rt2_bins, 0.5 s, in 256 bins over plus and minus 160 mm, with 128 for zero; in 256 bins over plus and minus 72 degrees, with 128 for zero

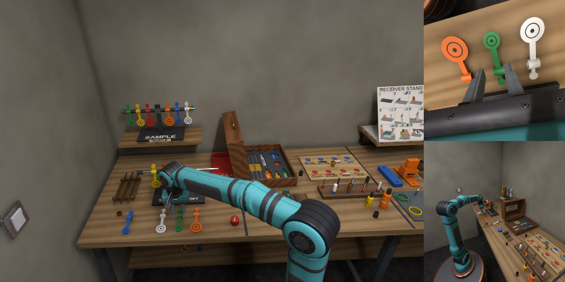R 602 175 72, 7 -4 -100, 50 86 0, 33. Base. Camera -215 454 939, 74 -42 -52, -51 -86 -4

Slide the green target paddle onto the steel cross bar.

0 129 128 123 128 128 128 179 128 128 128
